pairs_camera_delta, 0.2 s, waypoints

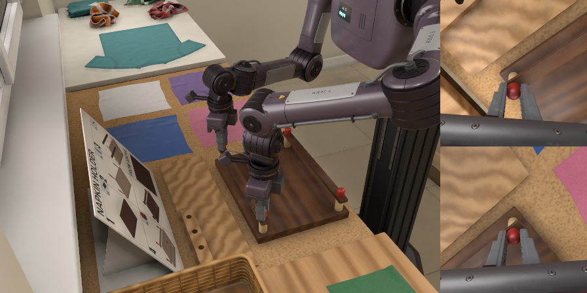R 7 -8 1256, 6 81 59, 28 -58 77, 19. L 101 154 1023, 5 81 58, 37 -56 74, 19. Base. Camera 814, -5 -81 -58

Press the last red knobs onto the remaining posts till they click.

R: position x=+0 y=+2 z=+2 grip=-19 | L: position x=+1 y=+3 z=+2 grip=-19 | base forward=+0 left=+0 turn_left=+0.0
